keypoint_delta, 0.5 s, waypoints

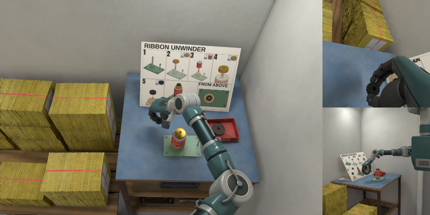R 24 917 557, 0 100 1, -82 0 57, 22, tips 15 26 124, 23 63 125, 6 62 125, -10 40 58, -21 40 53. Base. Camera 1821, 3 83 56, 100 -4 0

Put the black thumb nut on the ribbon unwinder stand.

R541456472491500526505500471t501512497i499494498m501494498r499502498l500502498 B500499500
